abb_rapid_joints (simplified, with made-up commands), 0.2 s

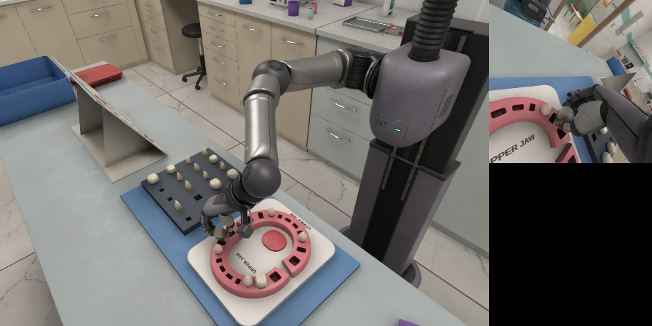R joints 101 16 69 68 -108 -92 113, 613 -94 82, 0 0 -100, 48 -88 0, 20, tips 13 23 105, 20 56 105, 5 57 105, -8 36 47. Torso joints 757. Base. Camera 837 300 645, -47 -61 -64, -76 64 -5
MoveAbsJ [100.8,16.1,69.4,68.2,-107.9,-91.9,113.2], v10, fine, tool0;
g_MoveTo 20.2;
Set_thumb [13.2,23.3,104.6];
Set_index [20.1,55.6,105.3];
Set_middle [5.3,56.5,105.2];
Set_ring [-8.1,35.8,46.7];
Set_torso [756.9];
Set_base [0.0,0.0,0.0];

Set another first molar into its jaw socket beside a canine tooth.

MoveAbsJ [100.8,16.2,69.3,68.4,-108.0,-91.8,113.3], v10, fine, tool0;
g_MoveTo 5.1;
Set_thumb [13.9,32.8,102.2];
Set_index [19.4,51.6,104.3];
Set_middle [5.2,51.3,103.3];
Set_ring [-8.1,35.1,47.3];
Set_base [-0.2,-0.1,0.0];
